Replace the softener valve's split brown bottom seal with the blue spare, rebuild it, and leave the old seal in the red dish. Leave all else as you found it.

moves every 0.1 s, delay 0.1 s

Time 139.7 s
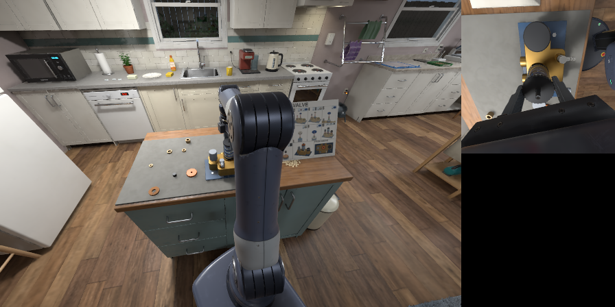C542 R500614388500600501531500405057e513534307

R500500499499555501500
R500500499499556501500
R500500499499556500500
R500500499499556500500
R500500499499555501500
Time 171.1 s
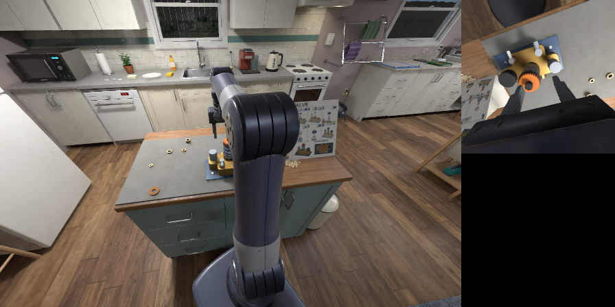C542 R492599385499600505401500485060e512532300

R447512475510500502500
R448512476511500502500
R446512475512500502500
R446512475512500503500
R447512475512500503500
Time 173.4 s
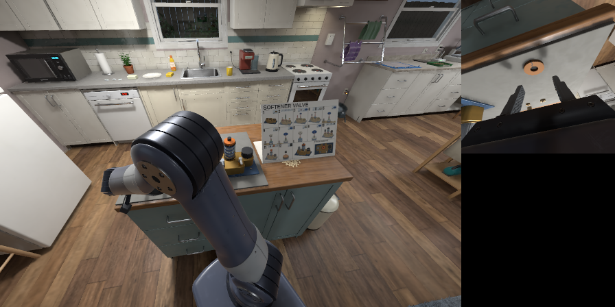C542 R418636351491582557401500484060e485536290

R502499501
hold
R501499500
R501501499
R501511499
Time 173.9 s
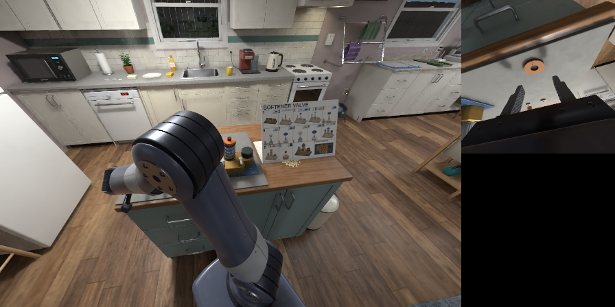C542 R418636351491582557401500484060e485536290

R501521499
R501520499
R501514499
R501507500
R501503500
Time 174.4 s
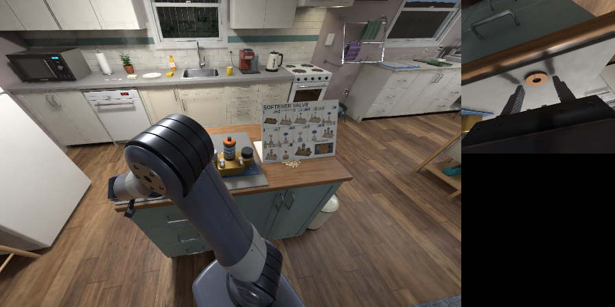C542 R418644350491582557401500484060e481538292

hold
hold
R501500500500500500460
R501500500500501500460
R501500500500501500460
R500500500500500501460
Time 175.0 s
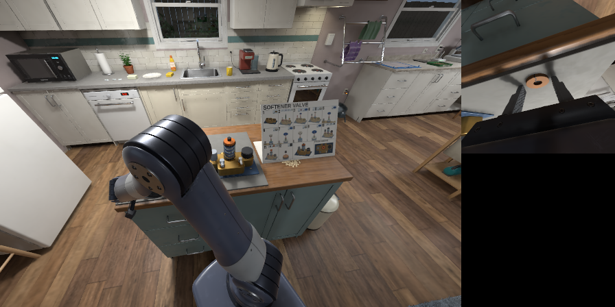C542 R418645351491582557401500485051e480539292

R500500501500500501460
R501500501500500500490
R501500500500500500490
R501500500500500500490
hold
hold
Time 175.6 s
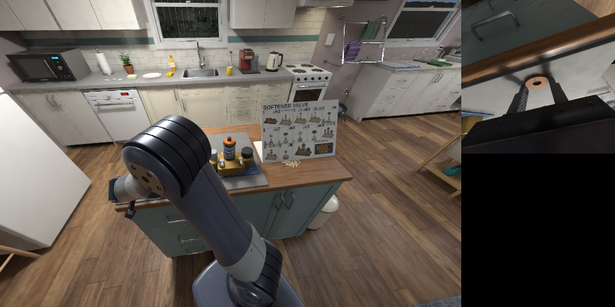C542 R418645351491582557401500485044e480539292

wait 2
R501491500
R503480500
R512466502
R524458504
R541462506499502500500
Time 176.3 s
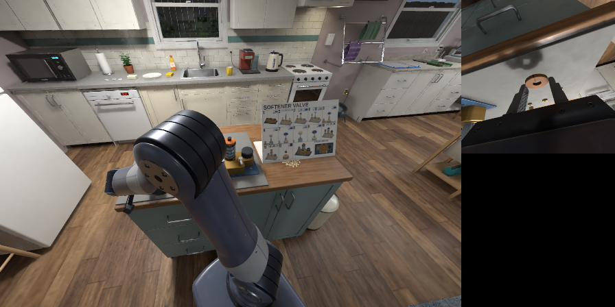C542 R421634351491582557401500485044e486536290

R556470508500504500500
R563479509500506500500
R566482509500508500500
R567484510500509499500
R567485510500510499500
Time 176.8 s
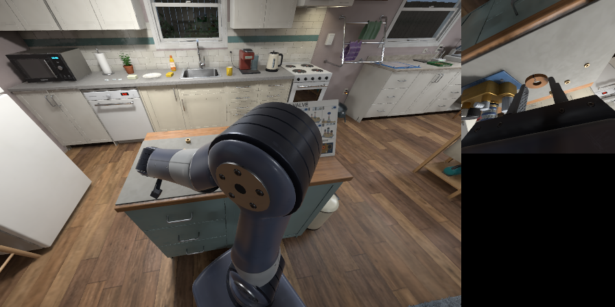C542 R452620355496582557400499494044e511529280

R566485510500510499500
R566484510500511499500
R567485510500511499500
R567485511500511499500
R567485512500511499500
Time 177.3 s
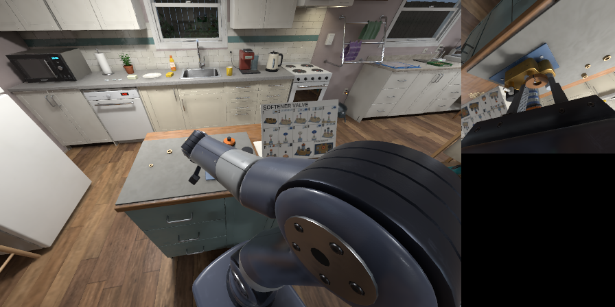C542 R488612361507582557401499513044e526529264

R566486513500511499500
R566486514500511499500
R566487515501511499500
R567487517501510499500
R567488518500510499500
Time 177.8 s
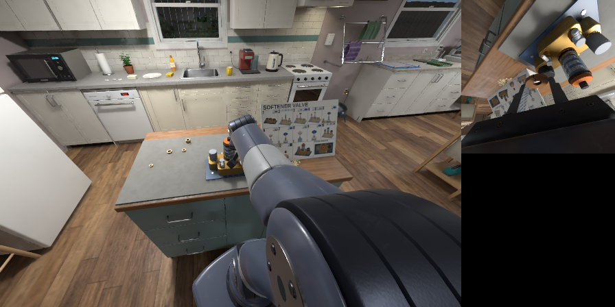C542 R524605368518582555405499532044e521530255

R566489519500509499500
R565490520500507499500
R564491521500505499500
R562494521500504499500
R551500517
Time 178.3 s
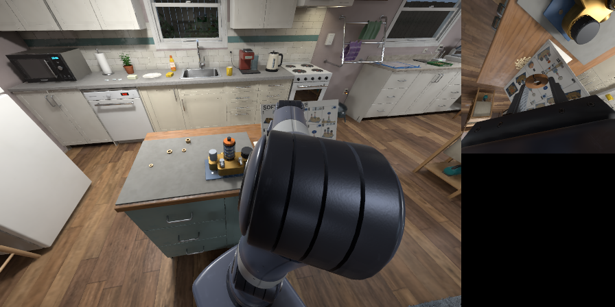C542 R558599377525582551410500544044e516528269

R538506513
R521509507
R508509503
R501505501
hold
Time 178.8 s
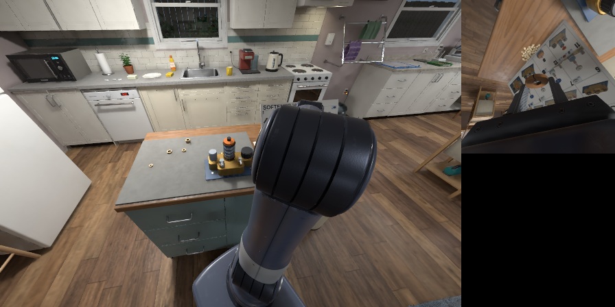C542 R572602382526582551411500545044e521528280

R500500500
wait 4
R499501500
hold
hold
hold
B500499500
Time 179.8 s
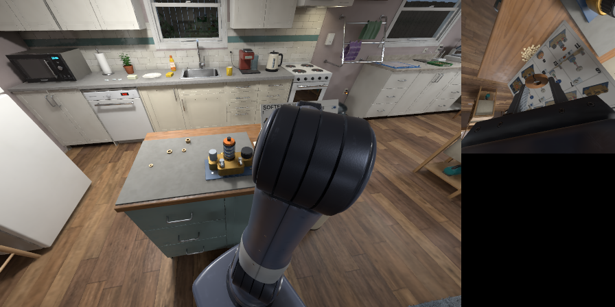C542 R572603382526582551411500545044e521528280

B498495500
B496489500
B493484500
B491478500
B489473500
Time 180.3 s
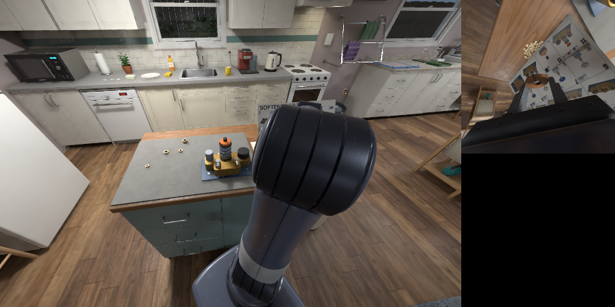C542 R572603382526582551411500545044e520528280

B487468499
B486464499
B484458500
R501500500 B481454500
B480450499
